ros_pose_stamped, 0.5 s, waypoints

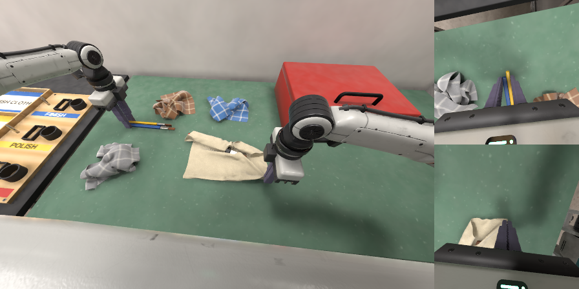R 347 -132 824, 0 0 -100, -100 2 0, 2. L 539 407 816, -1 0 -100, 100 -2 -1, 22. Base. Head 6 54. Camera 142 7 1269, 58 6 -81, 10 -99 0
right_pose: {position: {x: 0.3470, y: -0.1316, z: 0.8244}, orientation: {x: 0.701, y: -0.713, z: 0.001, w: 0.001}}
right_gripper: {position: 0.0021}
left_pose: {position: {x: 0.5395, y: 0.4065, z: 0.8159}, orientation: {x: -0.713, y: -0.701, z: 0.003, w: 0.001}}
left_gripper: {position: 0.0219}
base: {forward: 0.0000, left: 0.0000, turn_left: 0.000}
head: {pan: 0.101, tilt: 0.949}

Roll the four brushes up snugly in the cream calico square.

right_pose: {position: {x: 0.3469, y: -0.1317, z: 0.8245}, orientation: {x: 0.701, y: -0.713, z: 0.001, w: 0.001}}
right_gripper: {position: 0.0000}
left_pose: {position: {x: 0.5386, y: 0.4057, z: 0.8242}, orientation: {x: -0.714, y: -0.701, z: 0.003, w: 0.001}}
left_gripper: {position: 0.0399}
base: {forward: 0.0000, left: -0.0001, turn_left: 0.000}
